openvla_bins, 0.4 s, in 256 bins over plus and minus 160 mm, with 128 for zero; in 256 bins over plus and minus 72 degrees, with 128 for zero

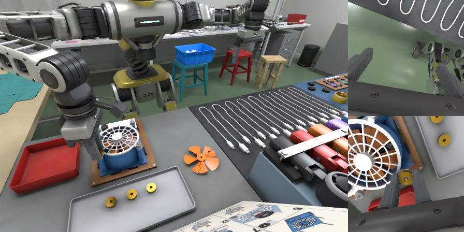R -194 88 426, 0 80 60, 14 60 -79, 22. L 318 -259 761, 0 80 60, -88 28 -38, 110. Base. Camera 1223, 0 -80 -60

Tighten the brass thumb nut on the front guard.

128 128 128 128 118 120 86 128 128 128 128 128 128 255 128 128 128
